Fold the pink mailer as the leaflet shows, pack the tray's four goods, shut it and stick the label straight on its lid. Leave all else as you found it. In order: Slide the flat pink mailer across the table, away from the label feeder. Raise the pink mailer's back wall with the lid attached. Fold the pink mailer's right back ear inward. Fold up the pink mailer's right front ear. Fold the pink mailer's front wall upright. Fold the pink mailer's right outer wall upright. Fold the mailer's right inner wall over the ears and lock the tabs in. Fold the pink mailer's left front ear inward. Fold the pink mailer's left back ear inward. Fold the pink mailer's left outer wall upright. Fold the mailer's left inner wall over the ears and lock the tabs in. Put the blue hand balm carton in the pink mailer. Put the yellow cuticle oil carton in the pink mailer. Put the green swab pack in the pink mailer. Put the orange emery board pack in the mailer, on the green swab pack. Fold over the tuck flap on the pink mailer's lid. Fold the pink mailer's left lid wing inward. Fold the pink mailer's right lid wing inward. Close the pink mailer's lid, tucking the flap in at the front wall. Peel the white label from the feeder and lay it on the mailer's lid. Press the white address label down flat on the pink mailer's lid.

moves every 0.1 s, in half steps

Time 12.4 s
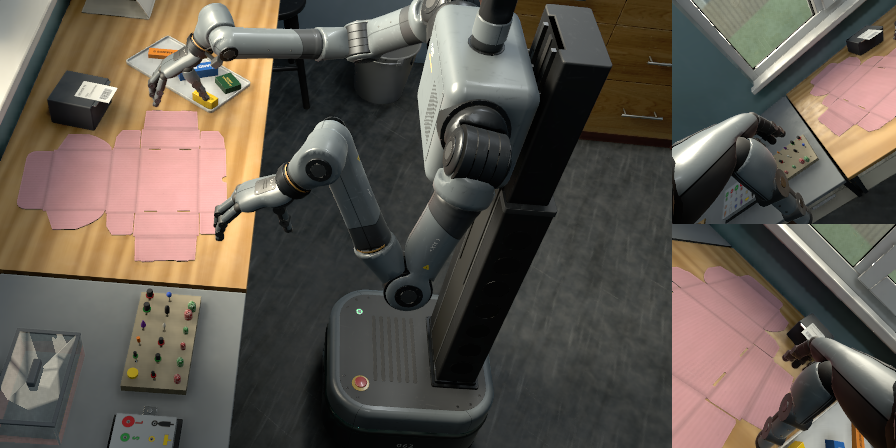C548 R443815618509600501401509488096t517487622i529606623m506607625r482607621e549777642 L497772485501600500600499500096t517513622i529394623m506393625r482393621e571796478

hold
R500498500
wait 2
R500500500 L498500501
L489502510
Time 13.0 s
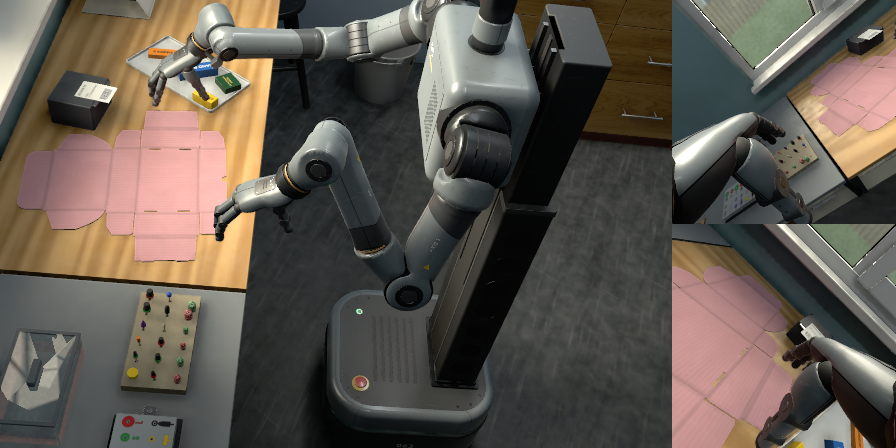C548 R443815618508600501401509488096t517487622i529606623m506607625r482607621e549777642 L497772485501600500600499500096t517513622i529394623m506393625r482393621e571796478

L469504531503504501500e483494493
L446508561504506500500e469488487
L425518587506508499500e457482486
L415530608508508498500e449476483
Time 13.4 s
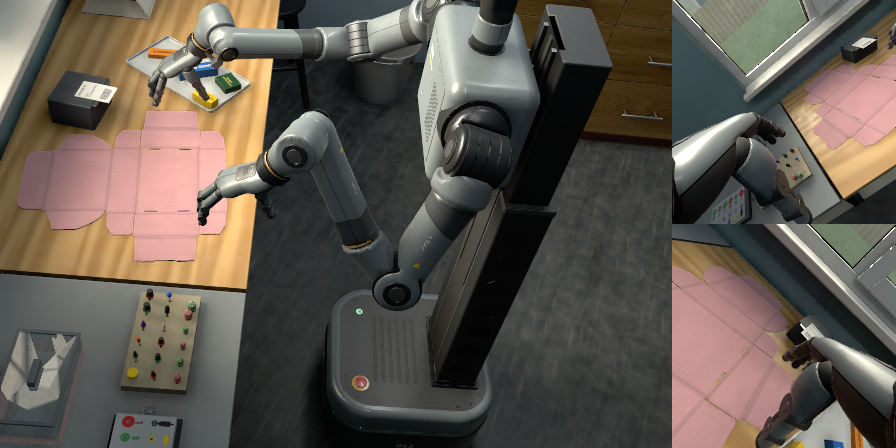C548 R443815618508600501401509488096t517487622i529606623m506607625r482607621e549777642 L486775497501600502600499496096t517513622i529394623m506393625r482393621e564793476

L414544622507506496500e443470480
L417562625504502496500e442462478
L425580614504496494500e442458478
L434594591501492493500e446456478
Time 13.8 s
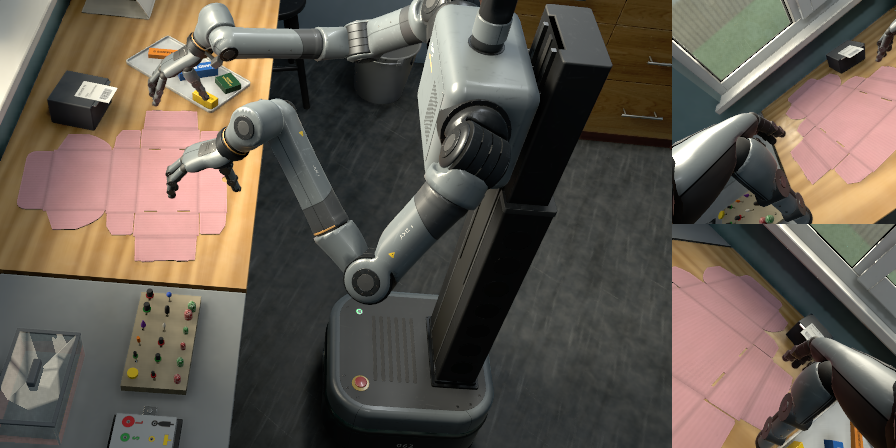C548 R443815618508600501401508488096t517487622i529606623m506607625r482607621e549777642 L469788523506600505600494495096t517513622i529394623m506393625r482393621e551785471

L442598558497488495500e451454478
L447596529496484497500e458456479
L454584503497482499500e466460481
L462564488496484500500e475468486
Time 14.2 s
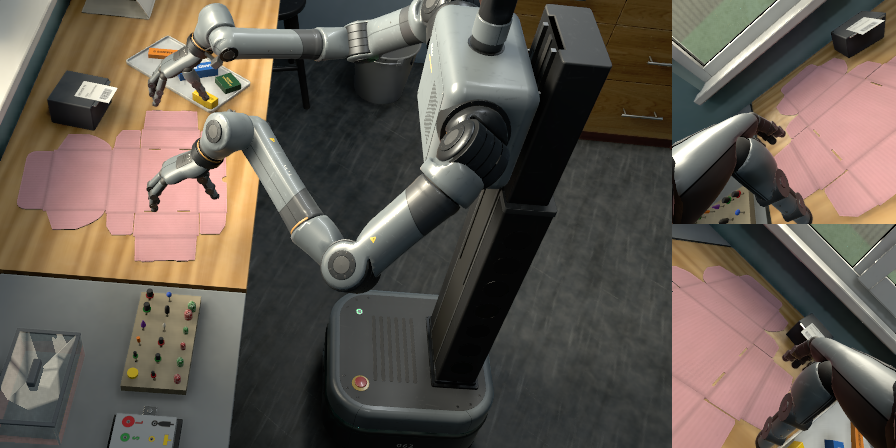C548 R443815618509600501401509488096t517487622i529606623m506607625r482607621e549777642 L458809530509600502599491506096t517513622i529394623m506393625r482393621e541776468

L474544484496488502500e483476488
L487524491e492488493
L496508496501498502500e498496496
hold
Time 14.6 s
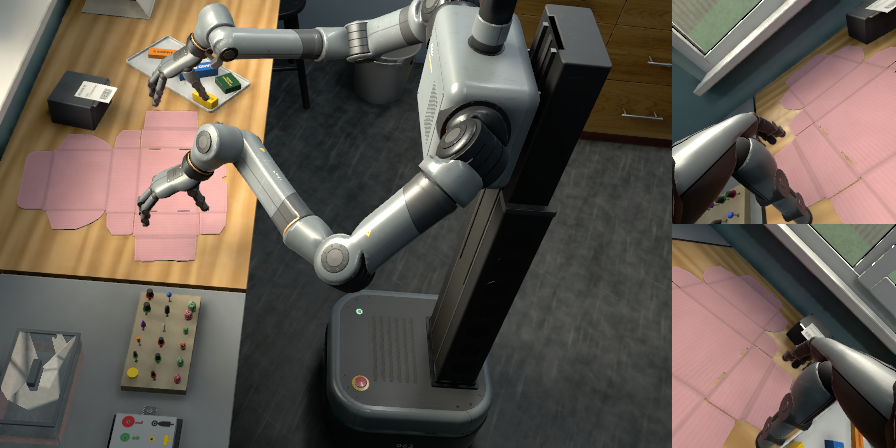C548 R443815618509600501401509488096t517487622i529606623m506607625r482607621e549777642 L454815528509600501599491512096t517513622i529394623m506393625r482393621e538772466

hold
hold
hold
Rm500490501r500497501
Rm500466493r502477499
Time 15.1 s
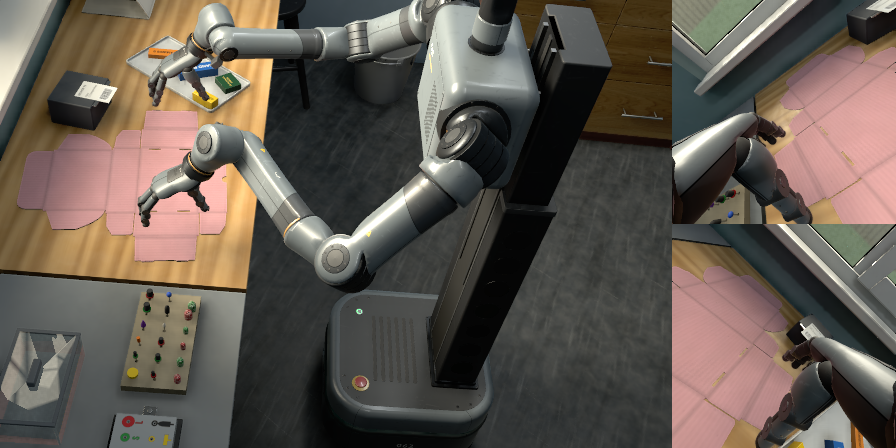C548 R443815618509600501401509488096t517487622i529606623m506605625r482606621e549777642 L454815528509600501599491512096t517513622i529394623m506393625r482393621e539772466

Ri500499500m500445472r505443481
Rm500452458r504441456
Rm500475463r502464451
hold
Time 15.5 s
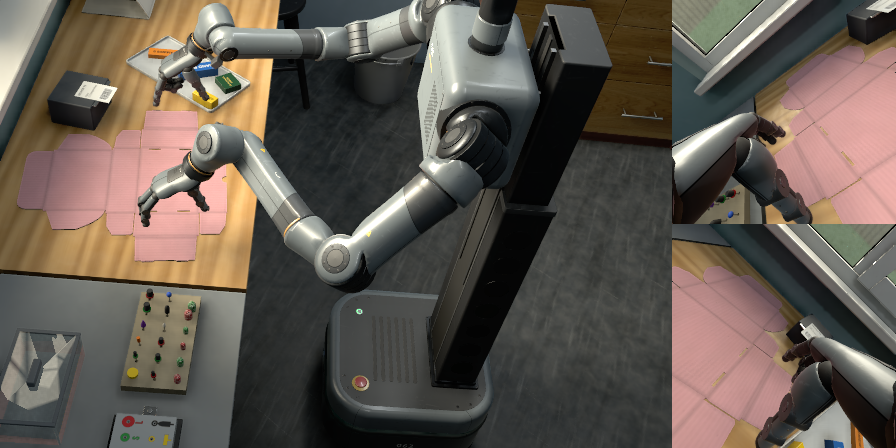C548 R443815618509600501401509488072t517487622i529605624m506545585r487541581e549777642 L454815528509600501599491512096t517513622i529394623m506393625r482393621e539772466

Rm500498493r500498489
Rm500499495r500500495
Lr501506501
Lr502516503
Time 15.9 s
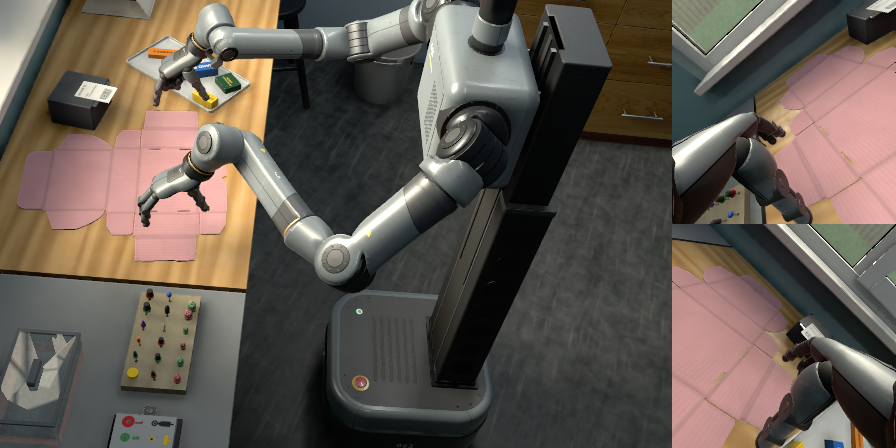C548 R443815618509600501401509488071t517487622i529605624m506544576r487540568e549777642 L454815528509600501599491512096t517513622i529394623m506393625r482395621e539772466

Rr500500499 Lr501516503
Lr501516501
Lr501516500
Lr501516499
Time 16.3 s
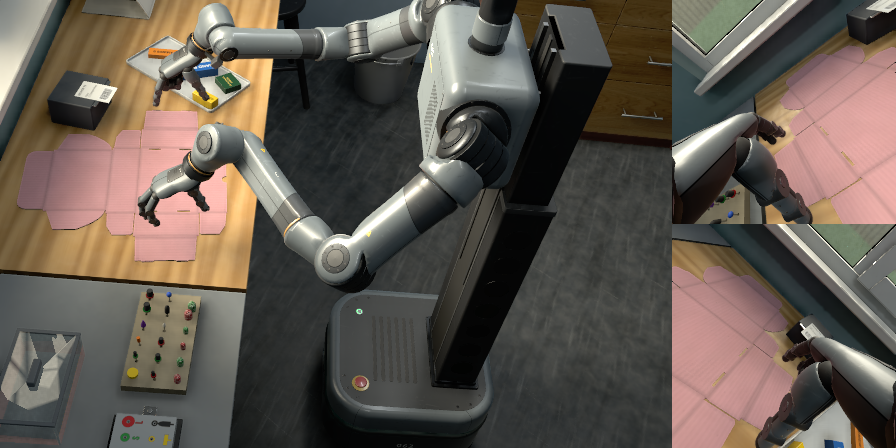C548 R443815618509600501401509488071t517487622i529605624m506544575r487540567e549777642 L454815528509600501599491512096t517513622i529394623m506393625r484416624e539772466

Lr501515498
Lr501515497
Lr501515496
Lr501514495
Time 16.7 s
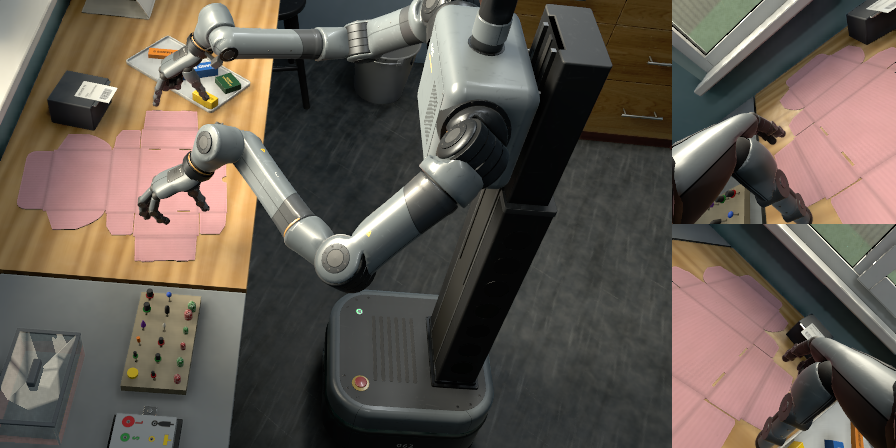C548 R443815618509600501401509488071t517487622i529605624m506544575r487540567e549777642 L454815528509600501599491512096t517513622i529394623m506393625r486437620e539772466

Lr501514494
Lr501513493
Lr501513492
R489506501t500504501i499491501 L488510495r501512492
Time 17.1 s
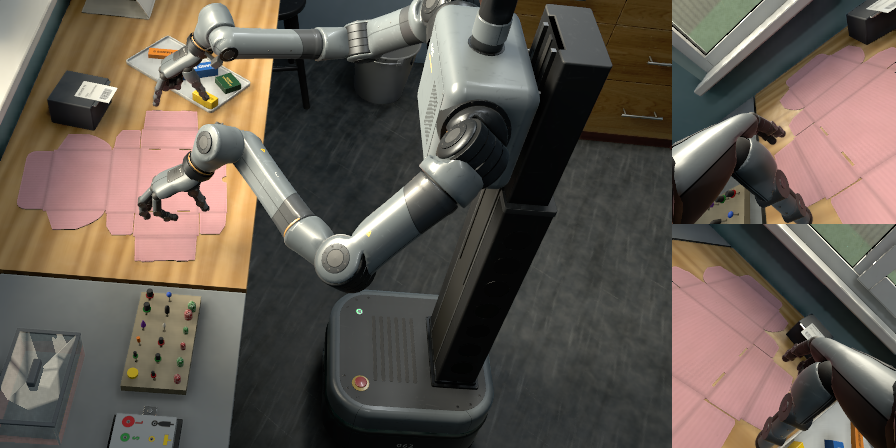C548 R443815618509600501401509488071t517487622i529605624m506544575r487540567e549777642 L454815528509600501599491512096t517513622i529394623m506393625r487454612e539772466

R458530501t500509502i499490502 L453542483r501511491
R430552499t500510501i499492501 L427570476r501509492
R423560498499500498500i500494500 L436574479r500505493
R433554500t500505500 L461564486500500500500r500503494
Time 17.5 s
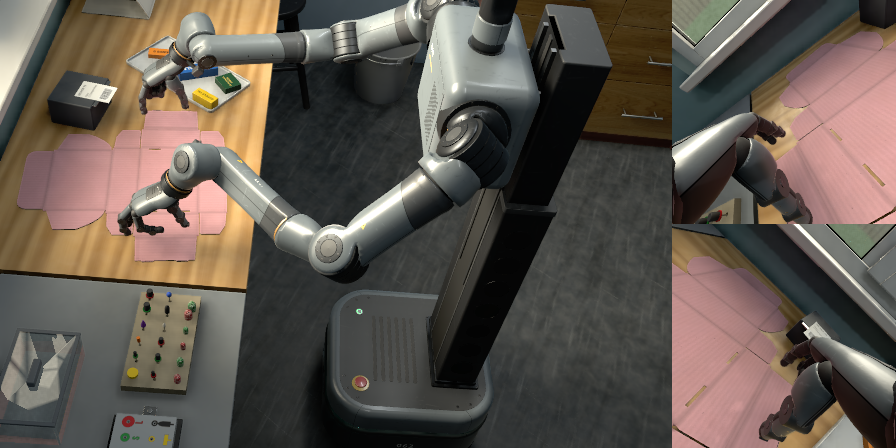C548 R430824619510600501401510488055t517498623i528593625m506544575r487540567e538773634 L442827523509600501599491512096t517513622i529394623m506393625r488466601e535772472

R462544501t500505501i500496501 L488548495r500501495
R487536502t500502500i500499500 L502534499r500501495
R500534500i500501500 L505518502r500501495
R502528499 Lr500500495
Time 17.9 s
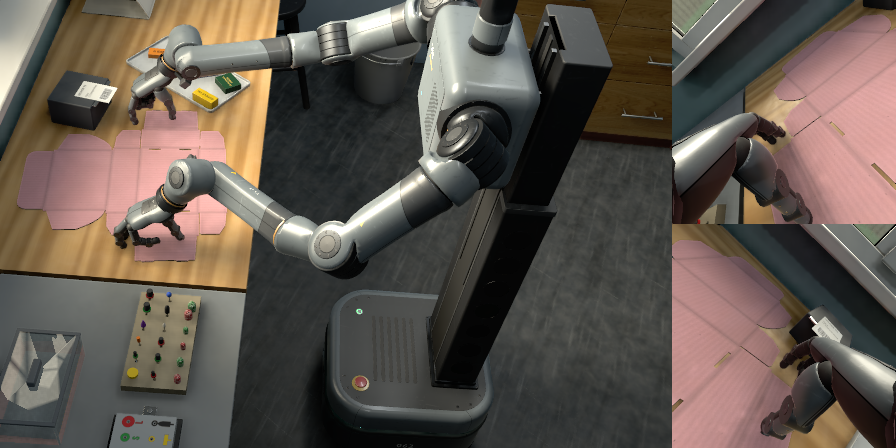C548 R426833619509600501401509488050t517501624i528591625m506544575r487540567e533770627 L441835523509600501599491512096t517513622i529394623m506393625r488468594e536774475

Ri500501500 Lr500500496
R501506502 Lr500500497
R501506502
hold
hold
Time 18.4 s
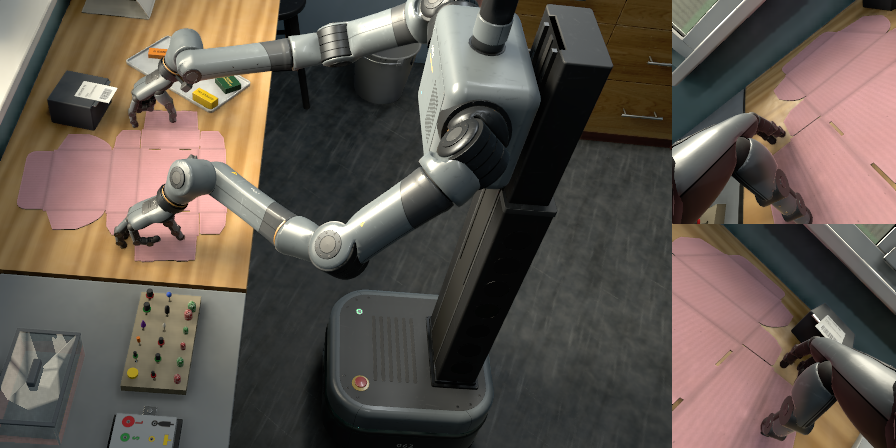C548 R425834619508600500401508488050t517501623i528591625m506544575r487540567e533771627 L441835523508600501599492512096t517513622i529394623m506393625r488468590e536774474

hold
Lm500501501
L497504499
hold
L500504500
Lm500500499
Lm500499499
R513506504i500501499 L512506501m500499498
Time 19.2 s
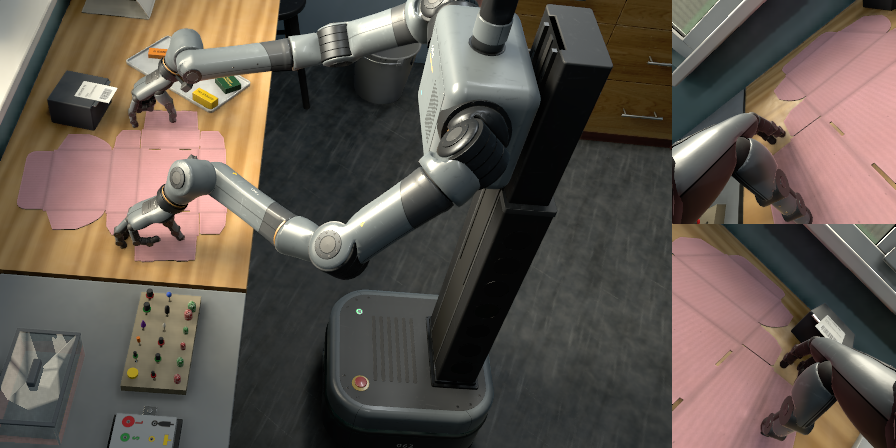C548 R426834619508600500401508488051t517501623i528592625m506544575r487540567e533771627 L441835523508600501599492512096t517513622i529394623m506392624r488468590e536774474

R530508507 L530508503m500499499
R540508495i500499500 L543506487e525510465
R545506477 L546504468m500506503e531506451
R554506473i500496501 L557504467501504497500m500508504
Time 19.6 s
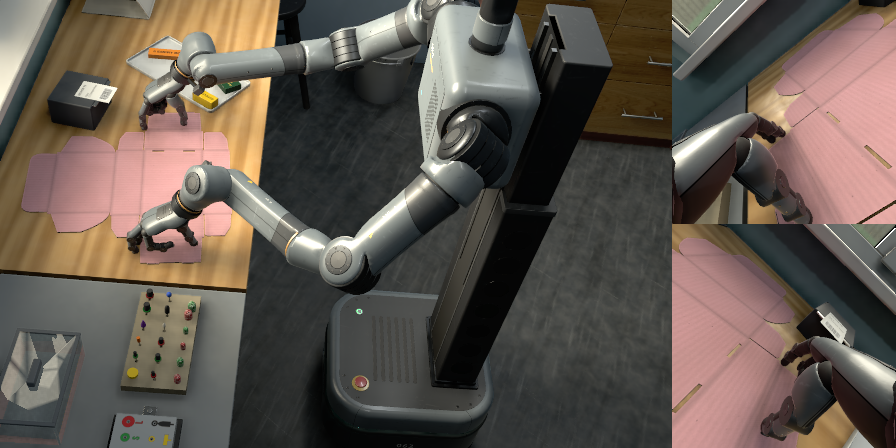C548 R434835616508600500401508488052t517501623i528595624m506544575r487540567e541777632 L450835519508600501599492511096t517513622i529394623m506391624r488468590e541776467

R562506480501504497500i500495501 L571504482501508497500m500507504
R571506493501506497500 L581506493500512496500m500509504
R579506501500508496500i500495501 L585508495500516496500m500510503
R580508502500510496500i500495501 L579508496500514496500m500512501
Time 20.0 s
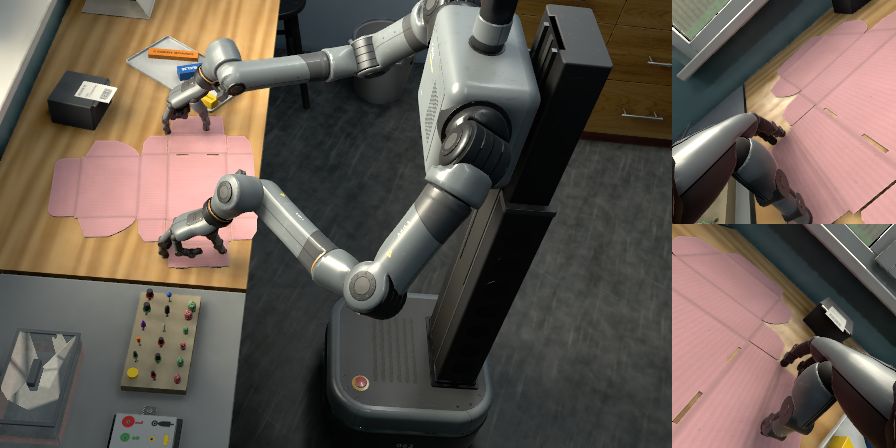C548 R449834615507600500401507493051t517501623i528593625m506544575r487540567e554784637 L467835517507600500600493501096t517513622i529394623m506394627r488468590e552778456

R578508499501508497500 L572510497m500506500e540498464
R578508499502508495500i500495500 L565508496m500502498
R576508500502508495500 L562508498m500498497
R572508502500506496500i500495500 L547508501m500497497
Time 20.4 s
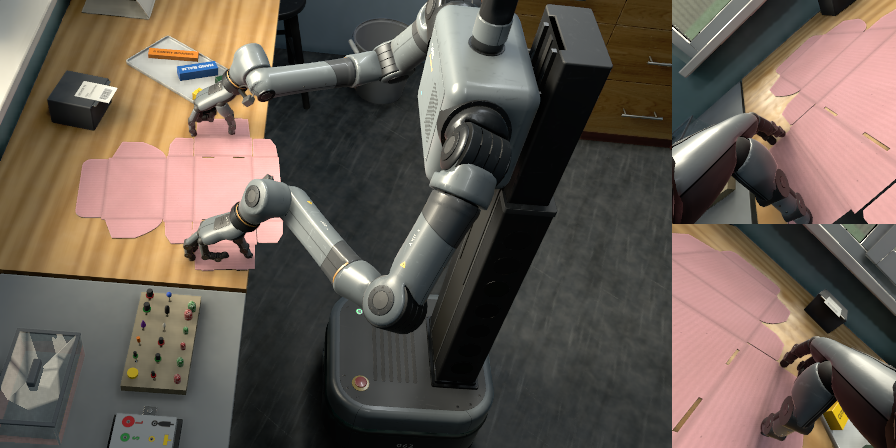C548 R465834614507600500400507499051t517501623i528592625m506544575r487540567e569789641 L480835517508600500600492500096t517513622i529393623m506393623r488468590e561778450

R567508500500504496500 L530506501m500496498
R559508502i500495501e548500516 L514504502i500502501m500497501
R554508500 Li500503501m500499502
R543508501 L478476509i499505502m500502503
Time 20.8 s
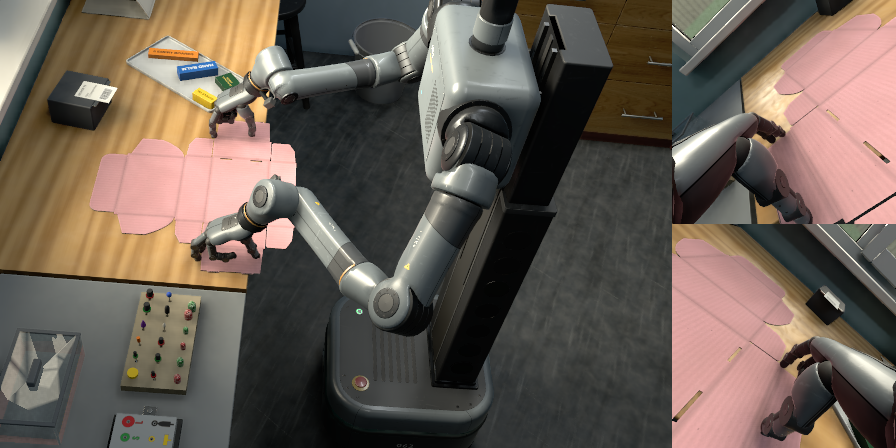C548 R476834614507600499400507500051t517501623i528592625m506544575r487540567e581790644 L483835517508600500600492500096t517513622i529394624m506391624r488468590e563778449

R531508500 L448438522500500496500i500505502m500505503
R516508501 L461436551501502502500i500501500m500503501
L504468583499506512500i500498499
R483482511503500496500 L538498597500506518500i500496499m500499499e495528538
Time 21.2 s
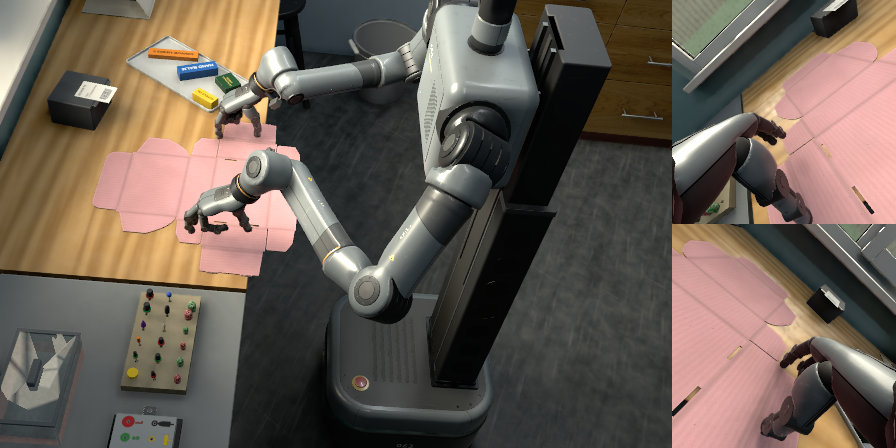C548 R478834614508600499400508500050t517501623i528590625m506544575r487540567e584790644 L478825530504600500600496498096t517513622i529396624m506394625r488468590e555779455

R452444524505500497500i500496501 L551510597501506520500i500498500e505532540
R431424528498500496500i500501500 L553516596501506520500i500499500e509534545
R433434523488504495500i501504499 L550516598501506520500e508534552
R444458517473510491500 L550516598502506521500e506532557
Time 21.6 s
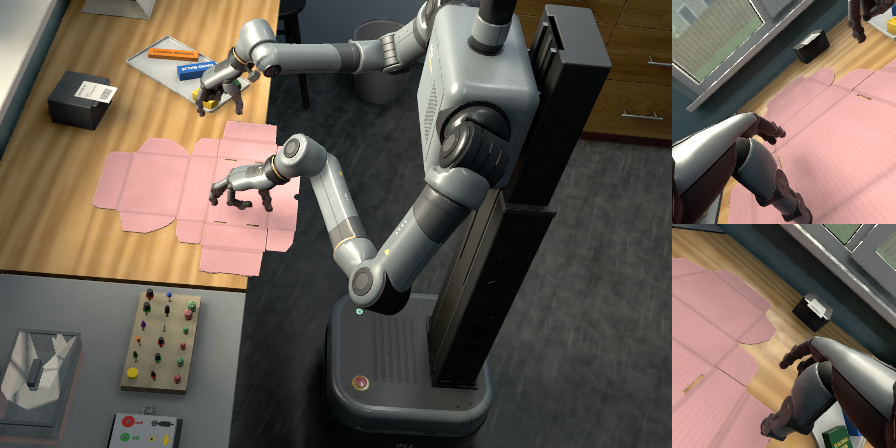C548 R465821619511599494401511502050t517501623i528590625m506544575r487540567e571786646 L489828552488599501599512493096t517513622i529394624m506393625r488468590e556786465

R454478512459514489500 L550514598502506521500e506528560
R459490507452516489500i500501500 L535510570501504515500e502518544
R462496505451516487500 L514504529
R466498504451516487500
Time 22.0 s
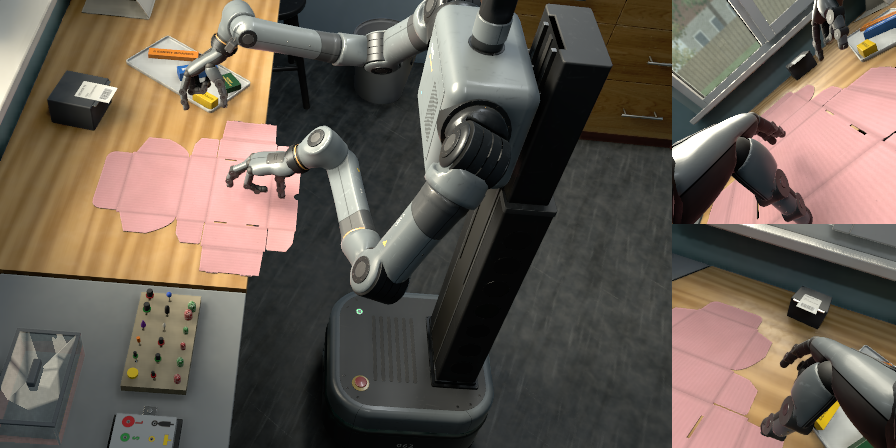C548 R456818620517589458403523507051t517501623i528592625m506544575r487540567e562785643 L495829564479598501597521491096t517513622i529394624m506393625r488468590e557790474

R466500504453516488500 L499500498
R466500504453516488500
R467500505452518489500
R466502504452518489500
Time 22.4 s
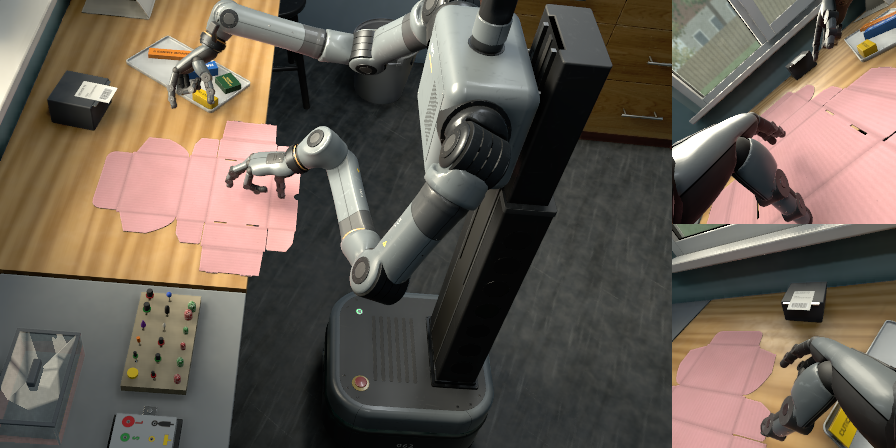C548 R449818620518566427407535509051t517500623i528592625m506544575r487540567e553782639 L495829563480598502597520491096t517513622i529394624m506393625r488468590e557790474

R464502505453516488500
R466502504453516488500
R468502503453516488500
R477502503466512490500
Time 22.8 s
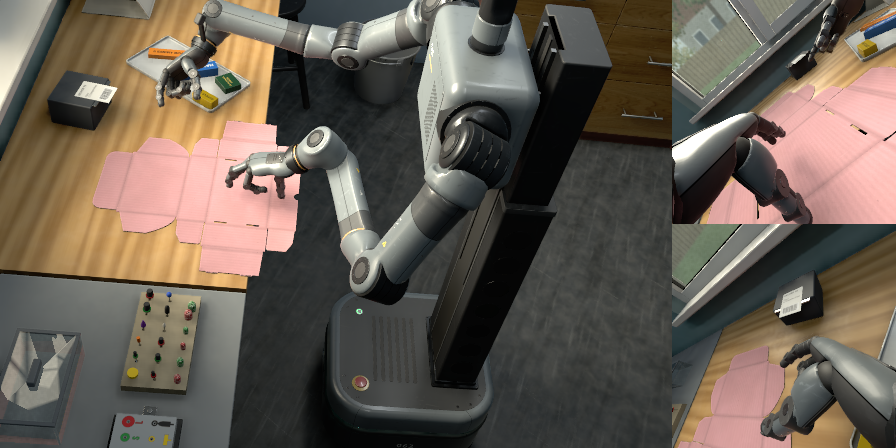C548 R441817620513535407411546505051t517500623i528592625m506544575r487540567e543777635 L495829563480598502597520491096t517513622i529394624m506393625r488468590e557790474

R491500500487506496500
hold
hold
hold
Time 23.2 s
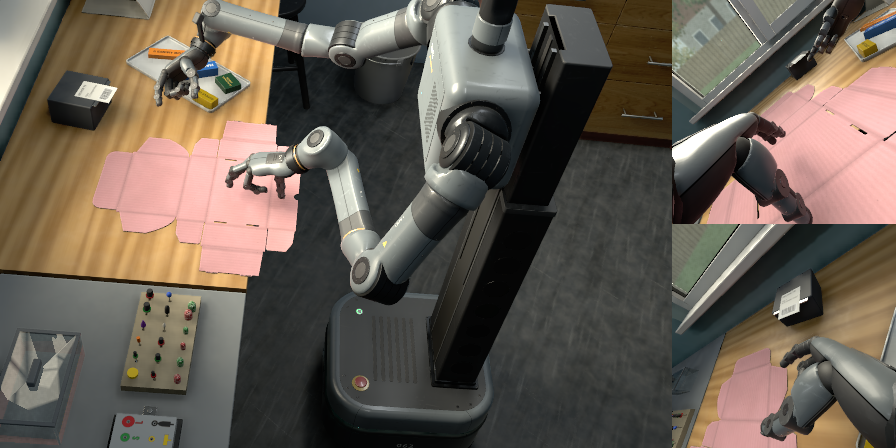C548 R441817619512532406412547505051t517500623i528592625m506544575r487540567e541775635 L495829563480598502597520491096t517513622i529394624m506393625r488468590e557790474

hold
B498500500
B490500500
B480500500
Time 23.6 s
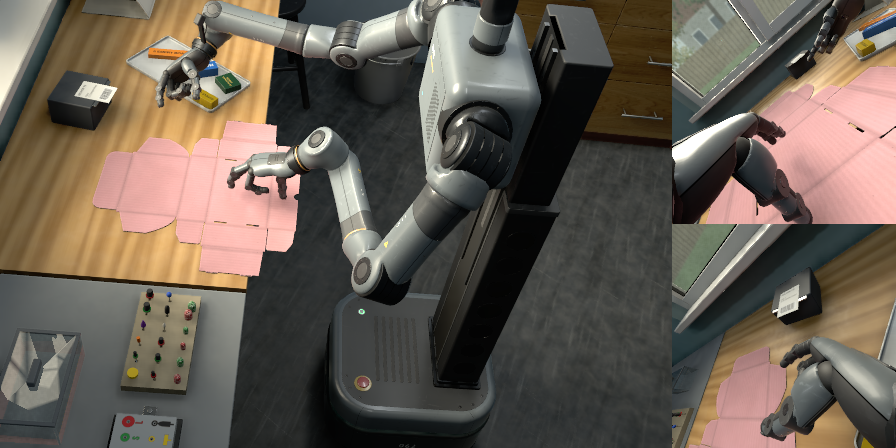C548 R443818619512532406412548505051t517500623i528592625m506544575r487540567e543775635 L497830563480598502598520491096t517513622i529394624m506393625r488468590e558790474

B476500500
B484500500
hold
hold
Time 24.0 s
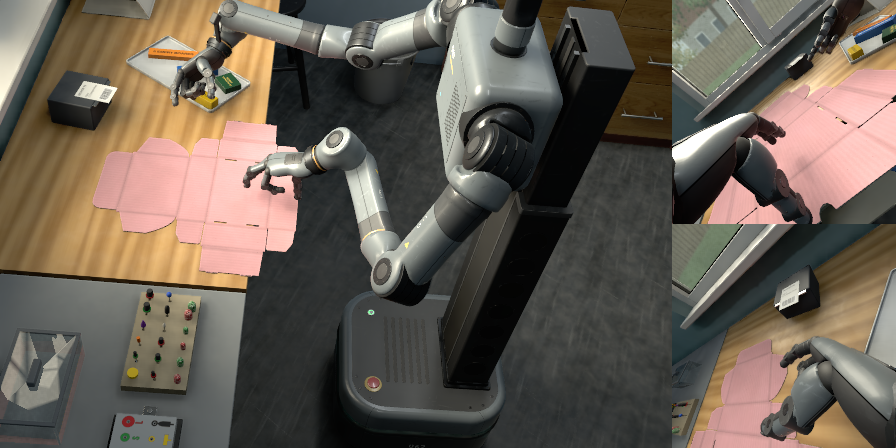C548 R450816620511533406412547505051t517500623i528592625m506544575r487540567e550775635 L504829563479598502597521491096t517513622i529394624m506393625r488468590e565790474

hold
R500500500
hold
hold
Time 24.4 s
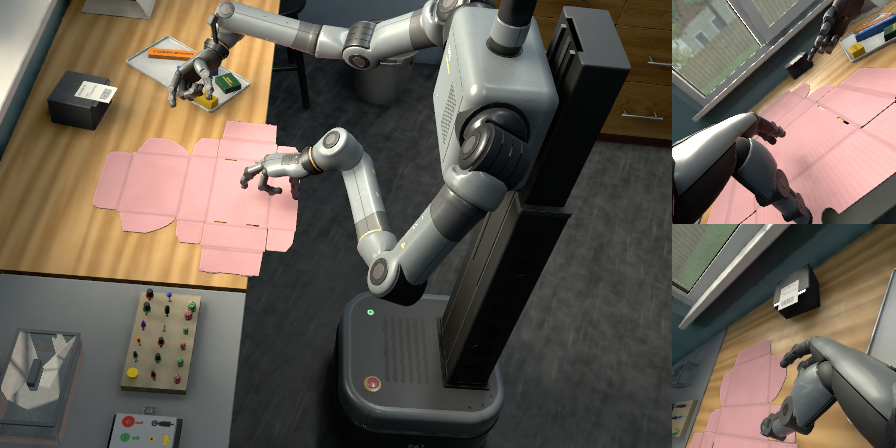C548 R449816619512532406412547505051t517500623i528592625m506544575r487540567e549775635 L503829563479598502597521491096t517513622i529394624m506393625r488468590e565790474

hold
hold
hold
L479524504496502466500
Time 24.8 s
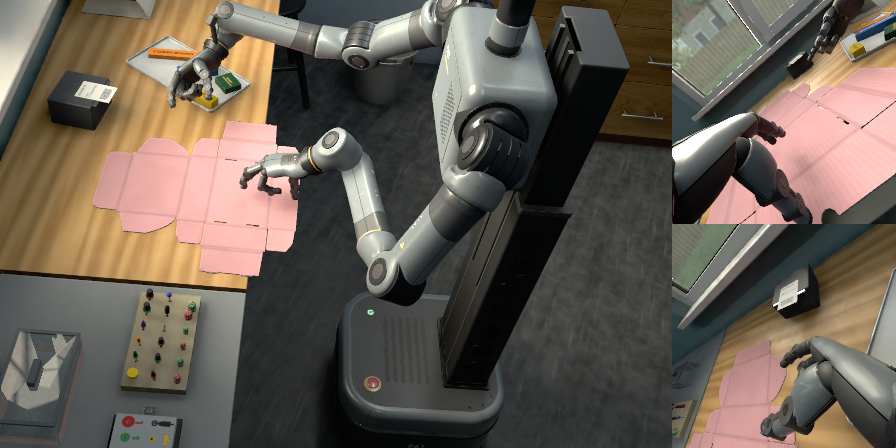C548 R449817619512532406412547505051t517500623i528592625m506544575r487540567e549775635 L503830563483598501598517491096t517513622i529394624m506393625r488468590e565790474

L463544507493504437500
L481528507497504454500
L508506503500502487500
L526512498
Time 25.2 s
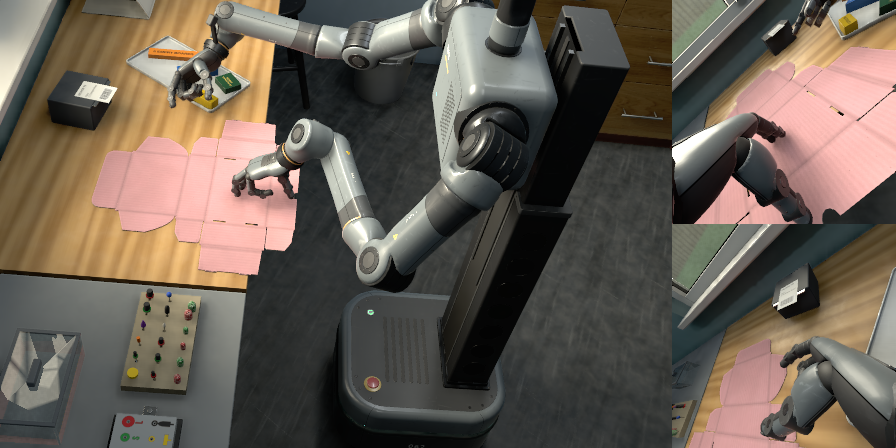C548 R449817620512532406412547505051t517500623i528592625m506544575r487540567e549775635 L501834564507600499599493489096t517513622i529394624m506388623r488468590e560789480

L523512497m500505502
L514502497500500500500m500511503e503500492
L507490496501500506500m500514503e501498488
L505488493503498519500m500515502e511500481
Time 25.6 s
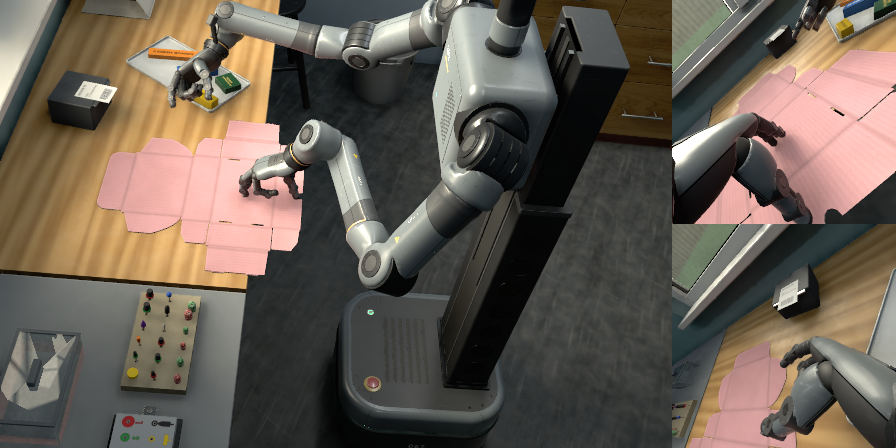C548 R449817620512532406412547505051t517500623i528592625m506544575r487540567e549775635 L503833564502600499599498489096t517513622i529394624m506399626r488468590e561789478

L507490492504498530500m500501500
L508490494504500534500m500494499
L506490495502502530500m500491499
L504496496502500517500
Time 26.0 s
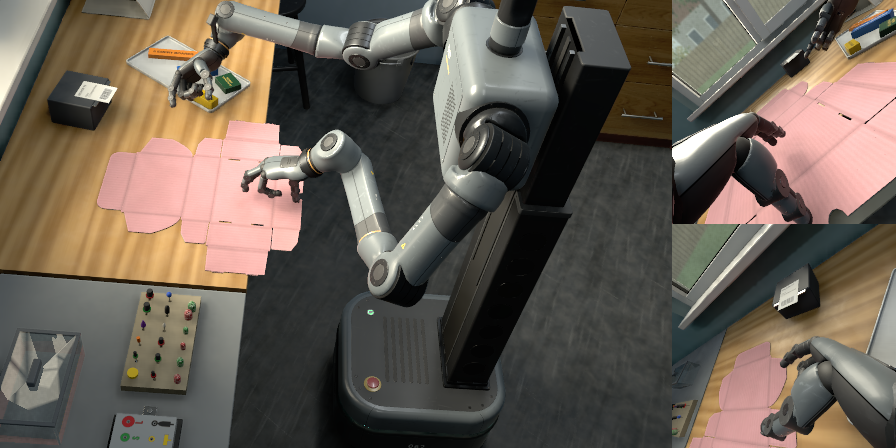C548 R449817620512532406412547505051t517500623i528592625m506544575r487540567e549775635 L503831563480598502597520489096t517513622i529394624m506395625r488468590e565790474

L502498499501500506500m500497499
L500500500
hold
R501502497 L500502500501500502500
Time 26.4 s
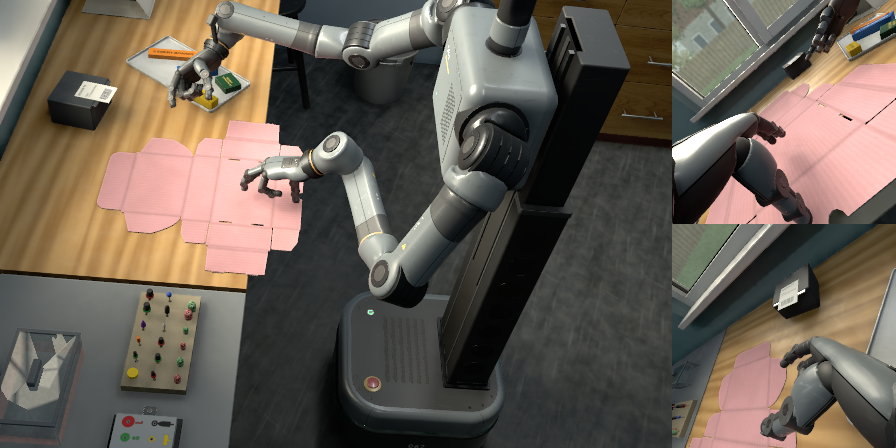C548 R449817620512532406412547505051t517500623i528592625m506544575r487540567e549775635 L503831563479598502597521489096t517513622i529394624m506393624r488468590e566790473

R500510487495504503500 L500510504503498514500
R497520477487508505500 L501522506502496526500
R498530474479510506500 L503528505502498526500
R497532472479510506500 L501528502503500523500
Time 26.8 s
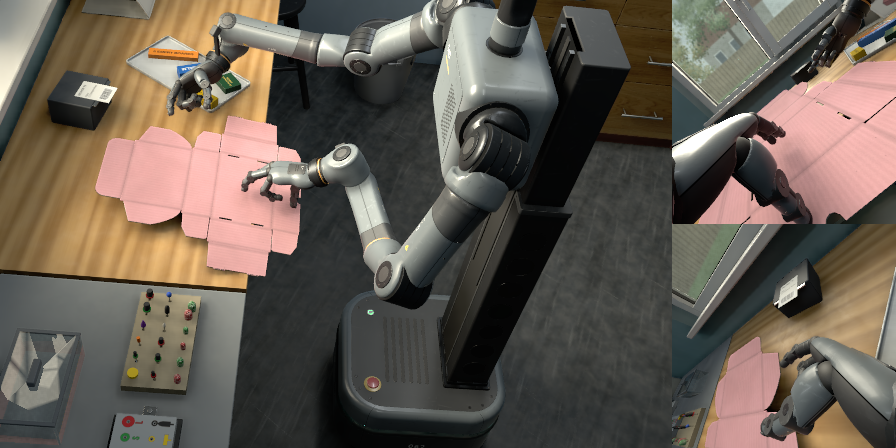C548 R449821615505522403411545505051t517500623i528592625m506544575r487540567e550778632 L503835564463593503593537491096t517513622i529394624m506393624r488468590e568791474

R498518461 L500522500502502517500t500499500
R500500446500500500500 L500514500501502511500
R501498439 L501504497500500500500
R501502444 L501498497501498488500t500498501e493498499
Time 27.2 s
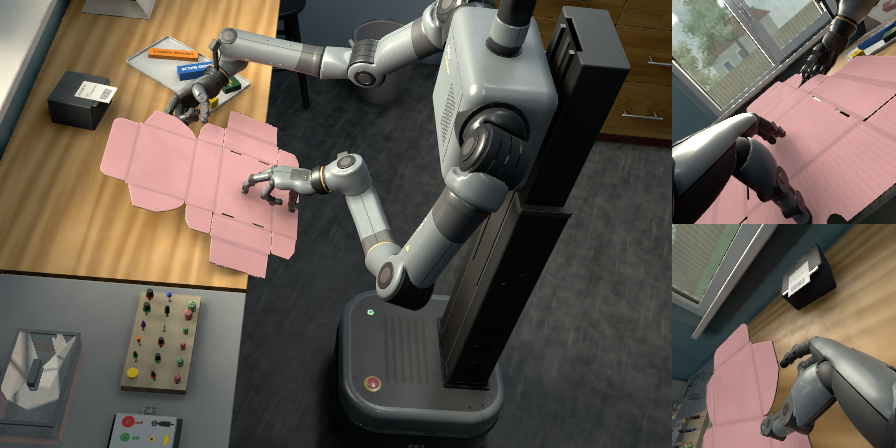C548 R448822603504520402410544505051t517500623i528592625m506544575r487540567e553782627 L503837564460591504591541490096t517513622i529394624m506393624r488468590e569792473

R501502466 L499492498498498474500
R499496489 L498488501495500460500
R500494500 L495492503494500449500
R503492501 L495498503495500442500e466490526
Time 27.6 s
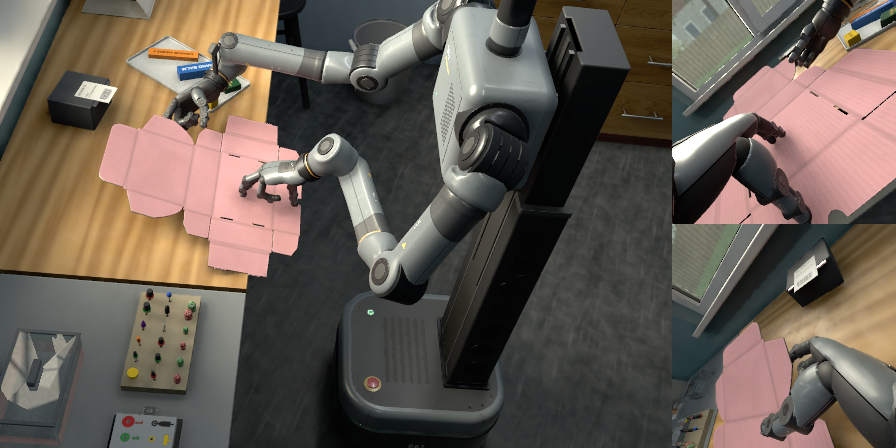C548 R449822600504520402411544505051t517500623i528592625m506544575r487540567e554784625 L503836564489599501599511491096t517511622i529394624m506391624r488468590e566791476

R501478497500502500500 L494510501495502446500m500501501
R501462497 L494520501495502455500m500505503
R518448500504494504500 L498524501497502472500m500508504
R539442503510484511500 L504532500498502483500
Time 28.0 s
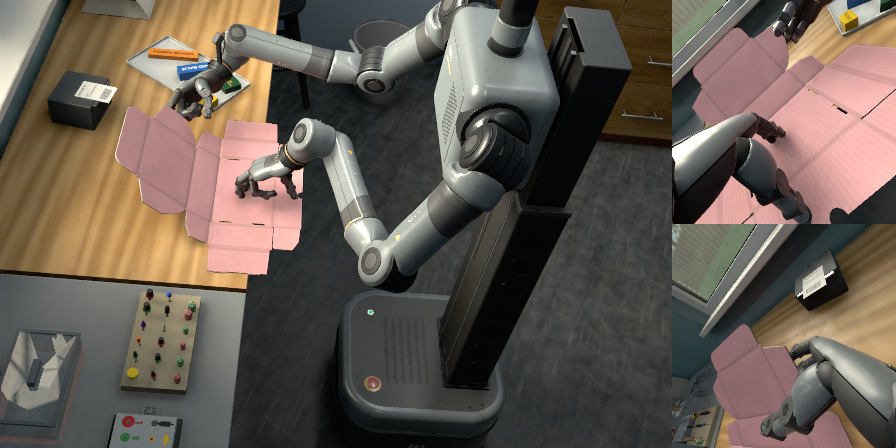C548 R452812600506523403409542504052t517500623i528593625m506544575r487540567e558786626 L502834564510600499599490491096t517511622i529394624m506391623r488468590e560789480

R554444504513478516500i500498500 L506534499
R563450504514476520500i500497501 L506534499m500507504
R571458502515480521500
R580468502516484523500i500496501 Lm500507504
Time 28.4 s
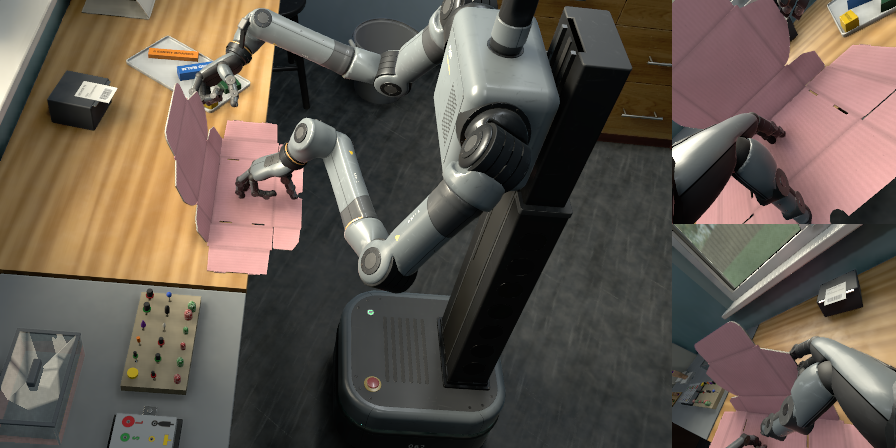C548 R468802601515536408404528495052t517501623i528594625m506544575r487540567e569790631 L502834564508600498599491491096t517511622i529394624m506392624r488468590e560789480

R586478501522478522500 Lm500507504
R587488503526474520500i500496500 Lm500507504
R586504501519482520500i500496500
R582516499509490518500i500496500 Lm500508504
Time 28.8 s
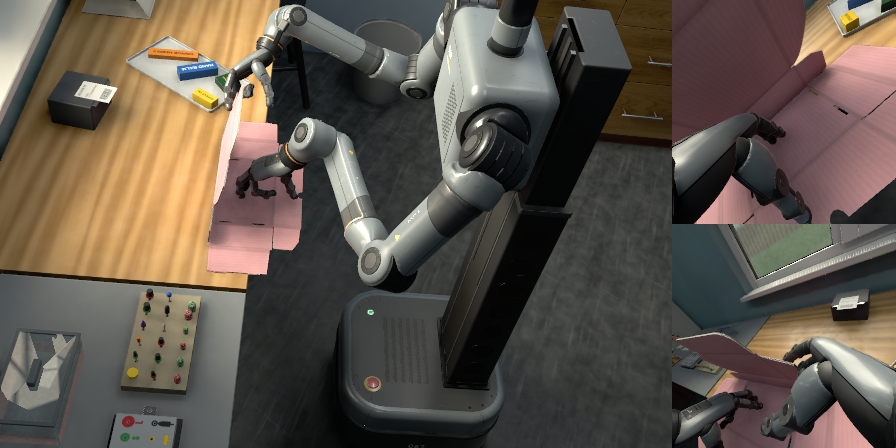C548 R488801602519554418402514487051t517501623i528592625m506543575r487540567e586794635 L502834564508600498599492491096t517511622i529394624m506392625r488468590e560789480

R574526501507482514500 Lm500509503
R562532502510474511500i500496500m500501500 Lm500509502
R533524503505480506500 Lm500510501
R507512501
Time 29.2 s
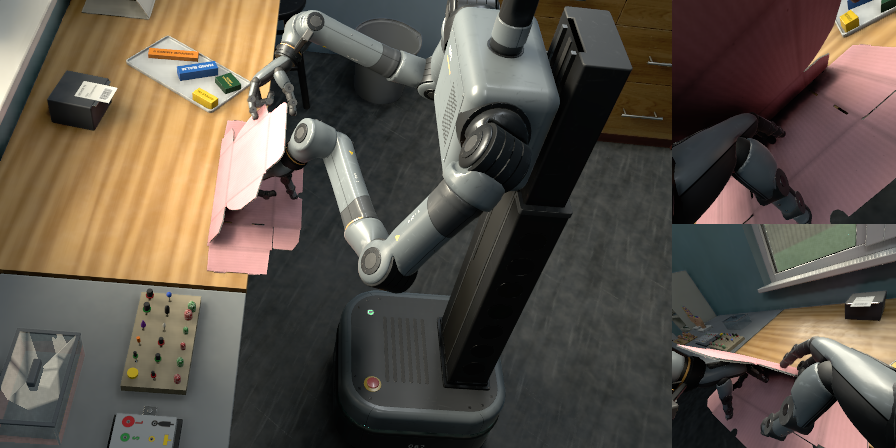C548 R499806603525559423404507475050t517501623i528590625m506544575r487540567e597795636 L502834564508600498599492491096t517511622i529394624m506392624r488468590e560789480

Lm500511502
Ri500499501 Lm500511503
R487502502502498499500m500499501 Lm500509504
R443500502504492503500 Lm500507504
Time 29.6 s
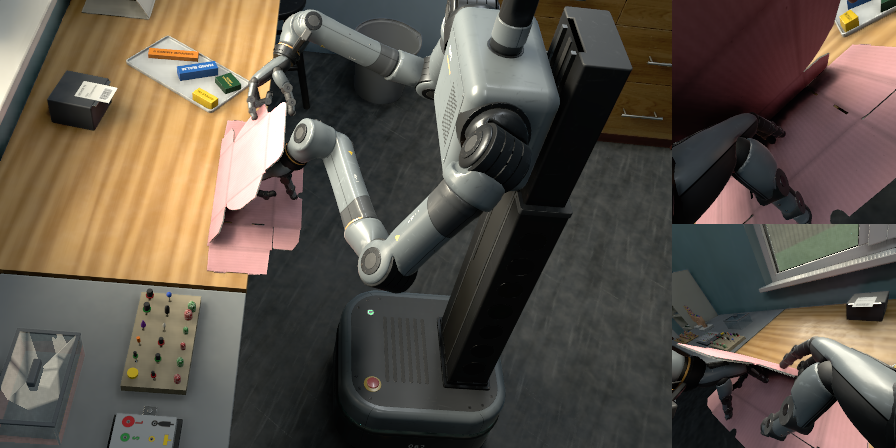C548 R497806603526560424404507473050t517501623i527590626m506544575r487540567e596794636 L502834564509600498599491491096t517511622i529394624m506392623r488468590e560789480

R393498505503488505500i500501500 Lm500507504
R364500510505486506500i500501500 Lm500507504
R368510517509486509500 Lm500507504
R400536550513492509500i500501499 Lm500507504
